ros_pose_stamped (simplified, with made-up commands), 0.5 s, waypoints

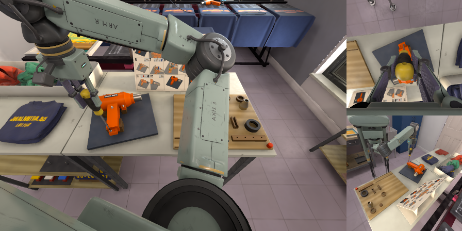R 426 369 247, 0 2 -100, -21 98 2, 31. Base. Head 20 50. Camera 229 26 535, 60 22 -77, 34 -94 0
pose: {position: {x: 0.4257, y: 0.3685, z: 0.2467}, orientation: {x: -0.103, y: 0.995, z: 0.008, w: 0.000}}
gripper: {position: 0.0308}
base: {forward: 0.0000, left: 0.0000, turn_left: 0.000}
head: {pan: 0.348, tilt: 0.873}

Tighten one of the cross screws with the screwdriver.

pose: {position: {x: 0.4282, y: 0.3655, z: 0.2461}, orientation: {x: -0.537, y: 0.844, z: 0.007, w: -0.004}}
gripper: {position: 0.0215}
base: {forward: -0.0001, left: -0.0001, turn_left: 0.000}
